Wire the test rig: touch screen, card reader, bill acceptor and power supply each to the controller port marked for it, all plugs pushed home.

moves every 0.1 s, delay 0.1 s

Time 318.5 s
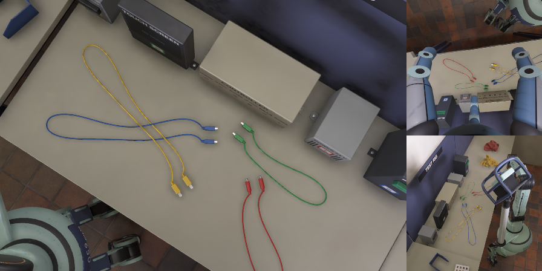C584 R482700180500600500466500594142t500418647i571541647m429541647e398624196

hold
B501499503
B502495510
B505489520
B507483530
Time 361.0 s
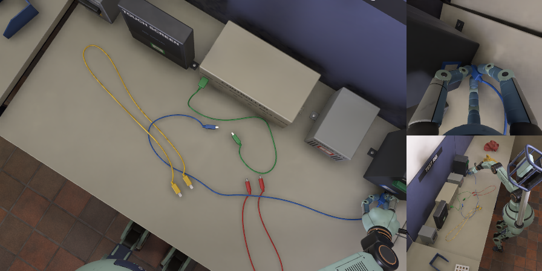C584 R632791236542572556457570443014t500489647i515508647m484508647e533703186

Rt500505500
Rt500501499i498500499m502500499
Rt500503498i493497497m507497497
Rt500506496i488494494m512494494
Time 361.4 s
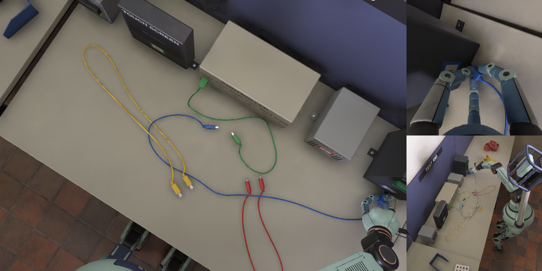C584 R632791236542572556457570443011t500492646i515508646m485508646e533703186

Rt500509495i486493493m514493493
hold
R498499498
R497497496
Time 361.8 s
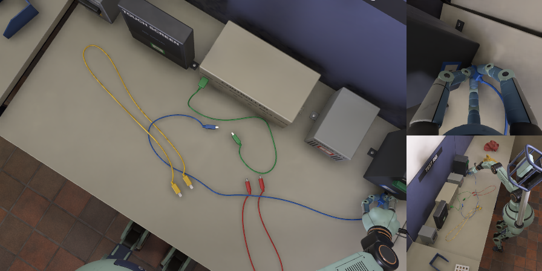C584 R632791235542572556457570443009t500493645i514507646m486507646e533702186

R496496494
R495494493t500506497
R496489495
R497484497
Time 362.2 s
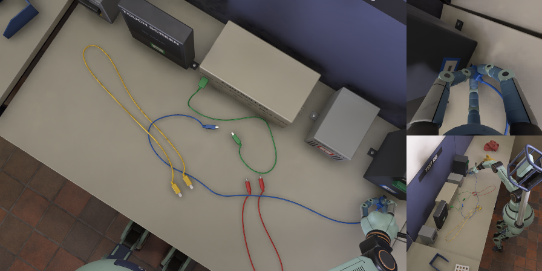C584 R630788233542572556457570443009t500494645i514507646m486507646e532697185

R498490499
hold
R500500500
hold
R499499500501499499500t500508496i484494492m516494492
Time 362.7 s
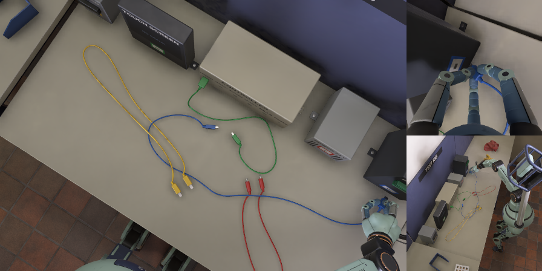C584 R630785233542572556457570443009t500494645i514507646m486507646e531695184

R496498498506498496500t500511494i481492489m519492489
R494496495511497493500i480492489m520492489
R493495494514497492500i480491488m520491488
R492495494515497491500
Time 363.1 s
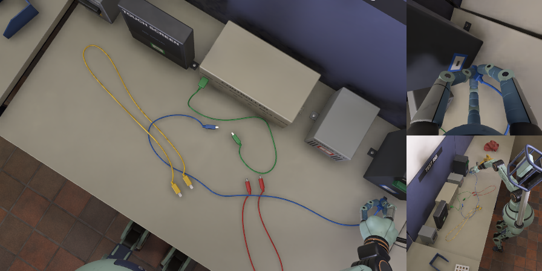C584 R628784232545562565464578450008t500495645i514507646m486507646e532693181

R493496494514497491500
R495496495511498493500
R497497497507499495500
R498499498504499497500
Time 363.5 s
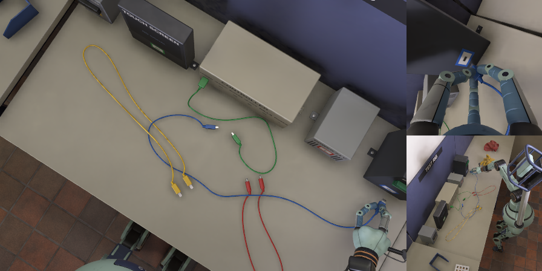C584 R626781230548544576475590464008t500495645i514507646m486507646e533694178

R499500500502499499500
hold
R499500500t500509495i479492488m521492488
hold
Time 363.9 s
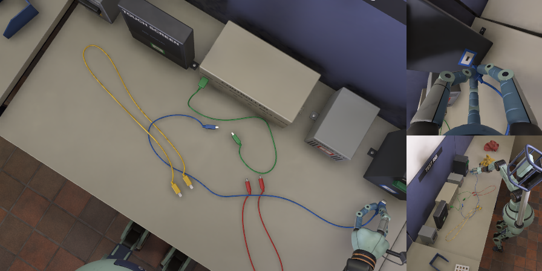C584 R625781230549541577477591466008t500495645i514507646m486507646e533695177

R500500500
hold
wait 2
R504499507498500503500
R507499514496500505500
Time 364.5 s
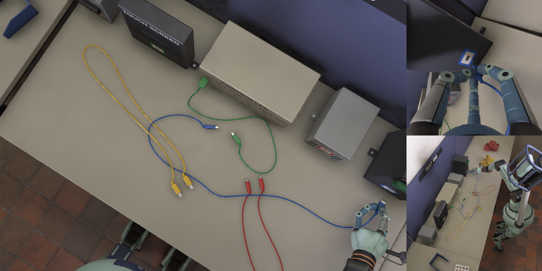C584 R626781231548543577475590465008t500495645i514507646m486507646e533695178

R508499516496500504500
R508499514498500503500
R506499510
R504500506
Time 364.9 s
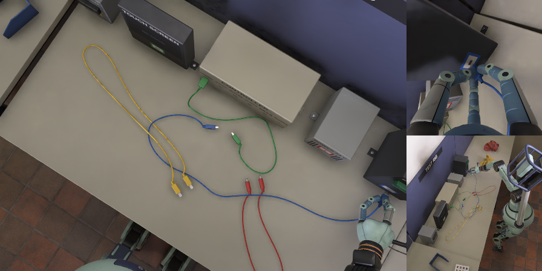C584 R629781236545548575471588462008t500495645i514507646m486507646e533698181

R502500504499500500500
R501499503498500500500i478493488m522493488
R500499502497500499500
R500500502497500498500t500507496i479493488
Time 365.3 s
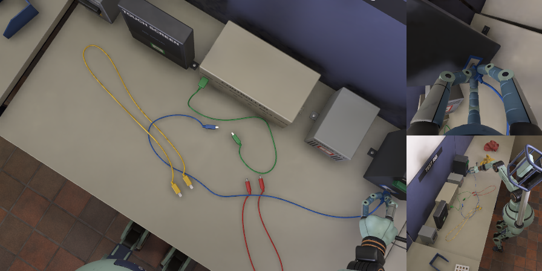C584 R629781238545549574471587460007t500496644i513508646m486507646e533697182

R501499502500500501500
R503499501502500504500
hold
R501501502500500500500t500506497
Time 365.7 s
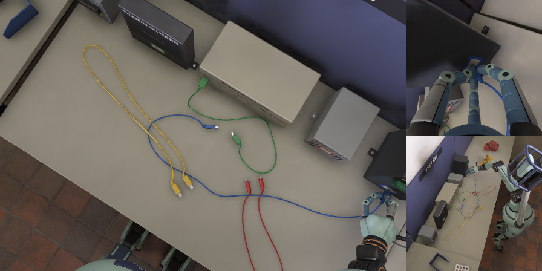C584 R630780238544550574469586460007t500496644i513508646m486508646e533698181

hold
R501500502500500499500i478493488m522493488
hold
hold
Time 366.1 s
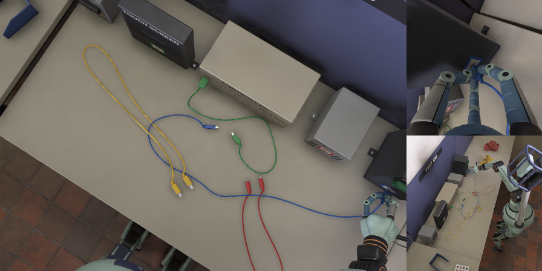C584 R630781238545550574470586460007t500496644i513508646m487508646e533698182

R501499503497499498500t500508495i474491483m526490483
R502499503495498497500t500513492i469487477m531487477
R502499503497497498500t500514491i468486476m532486476
R503500503501497501500t500513492
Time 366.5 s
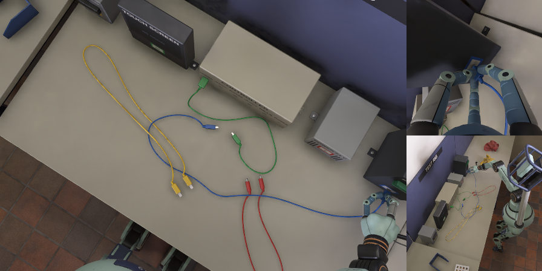C584 R630780238544552573473585455006t500497644i513508646m487508646e533698182

R503503502507498503500i468487476m531487477
R502505502512500502500
R501503503510503500500
R500501504504504499500t500511493i468487477
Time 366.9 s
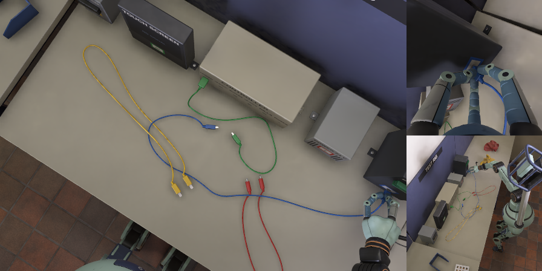C584 R630781238543545579471589465006t500497644i513507646m487508646e534702180

R500499504496503498500
R501498505491501498500
R502499504495498499500
R503501503501497500500
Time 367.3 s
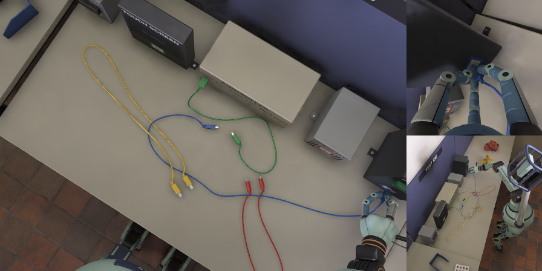C584 R630780238545549574472587460006t500497644i513508646m487508646e533699182

R503502503502498501500
hold
hold
Rt500510494i467488476
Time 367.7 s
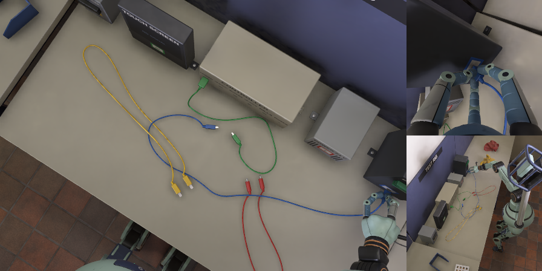C584 R630781238543548576472587460006t500497643i513508646m487508646e533701181

Rt500512493i464486472m535484472
R502500505500502500500t500513492i463485470m536483470
R502500507499503500500i463485469
R503500508i463485470m535484471
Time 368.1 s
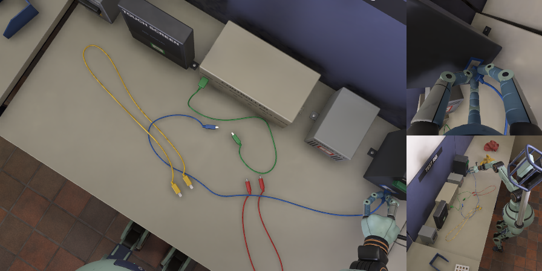C584 R630780239545549575471587460006t500498643i513508645m487508645e533699182

Ri464486471
hold
hold
R502501505t500511493
R501500503
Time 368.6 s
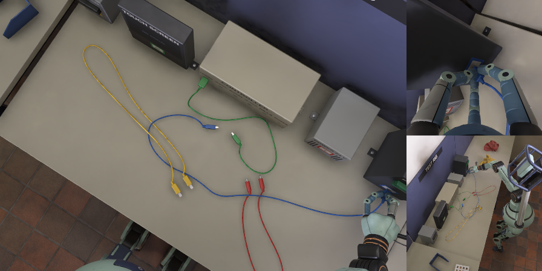C584 R630780239545549574471587460005t500498643i513508645m487508645e533699182

hold
hold
R500500502t500509495i465487473m534486473
R500499501t500506497i474488483m526488483
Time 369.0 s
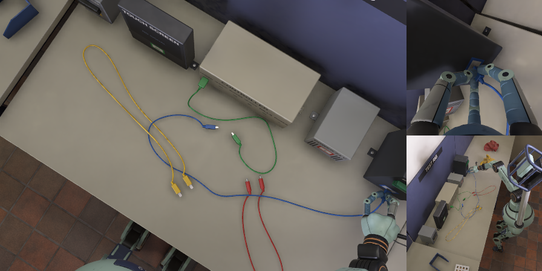C584 R630780239545549574471587460005t500498643i513507645m487508645e533699182

Rt500502499i490497496m510496496
Rt500500499i500501500m499501500
R500500502t500498499i502502500m498502500
Rt500496499i503502499m496502499
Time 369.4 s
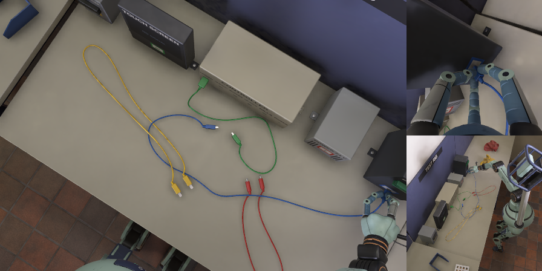C584 R630780239545549575471587460009t500497644i515508646m485509646e533698182

Rt500482502i508505500m492505500
Ri509506500m491505500
Rt500487503i505503501m496502501
R500500499501500499500i499499500m501499500
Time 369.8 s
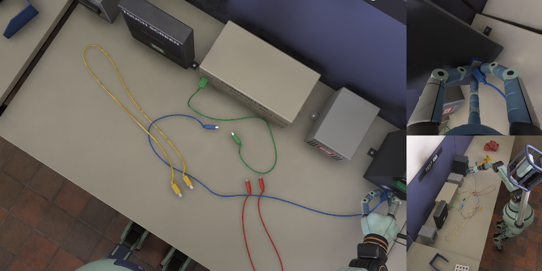C584 R630780239545549575471587460033t500479646i523513646m477513646e533698182

R498503497507500496500
R496506495513500492500t500498500
R495508493516500490500t500499500m501499500
R495507492517500489500
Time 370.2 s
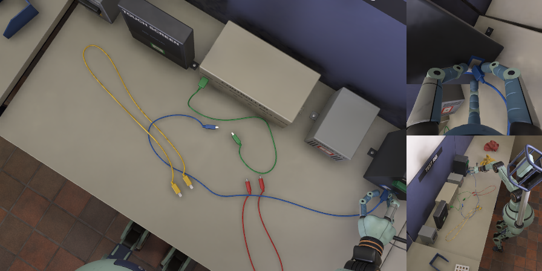C584 R629781238548535580478593472030t500477646i520511646m479512646e534704180

R496506492517500490500
R496506494515500491500t500504500i497499500m503498500
R497504496509501494500
Rt500505500i497498500m504498500
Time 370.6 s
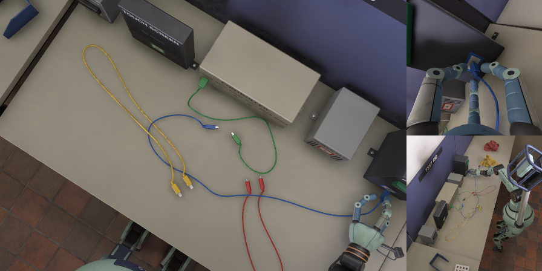C584 R627783235552509585492600494026t500480646i518511646m481510646e536715177

Rt500504500i497498500m504498500
Rt500504500i497498500
Rt500505500i497498500m504498500
Rt500504500i497498500m504498500
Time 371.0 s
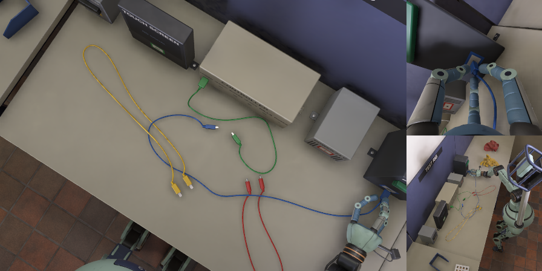C584 R627783235552509585492600495017t500485646i515509646m485508646e536715177

Rt500504500i497498500
Rt500505500i500501500m500501500
Rm499501500
Rt500501500i499500500m501500500
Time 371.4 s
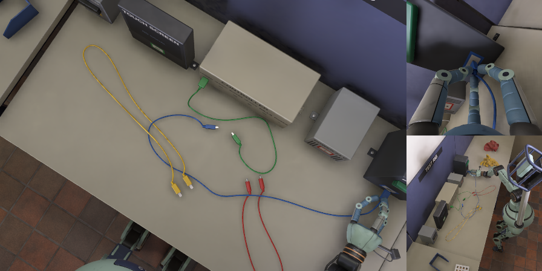C584 R627783235552509585492600495012t500490647i515509646m486508647e536715177

Rt500504497i492495496m508495496
hold
R502500503t500504498i493496497
R504500506i494497498m506497497
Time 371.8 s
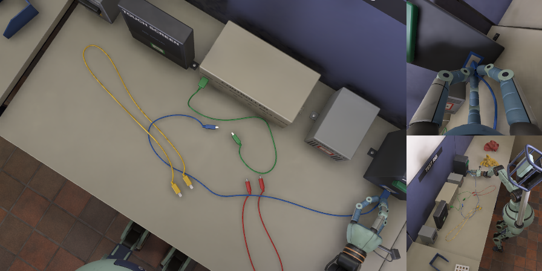C584 R627783234552509585492600495007t500492645i512507645m489506645e536715177

R505500508t500503499i493496497m507496497
R506499510t500502499i494497498m506496498
R506499512m506496498
R507498514
